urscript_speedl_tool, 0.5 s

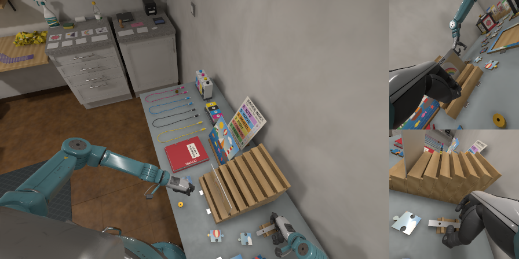R 346 932 143, -19 98 -2, 12 4 99, 26, tips 16 18 106, 16 76 108, 6 44 75. L -20 899 293, 37 93 -5, -92 37 12, 0, tips 14 -39 124, 21 -48 125, 4 -49 125. Base. Camera 1020, 1 80 59, 100 -1 0

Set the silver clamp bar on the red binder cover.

speedl(in_tool([-0.037, 0.034, 0.019, 0.00, -0.28, -0.66]), a=5) # right
rq_move(184) # right
set_thumb([0.000, 0.000, 0.000]) # right
set_index([0.000, 0.000, 0.000]) # right
set_middle([0.000, 0.000, 0.000]) # right
speedl(in_tool([0.000, 0.000, 0.000, 0.00, 0.00, 0.00]), a=5) # left
rq_move(255) # left
set_thumb([0.000, 0.000, 0.000]) # left
set_index([0.000, 0.000, 0.000]) # left
set_middle([0.000, 0.000, 0.000]) # left
set_base([0.000, 0.000, 0.000])
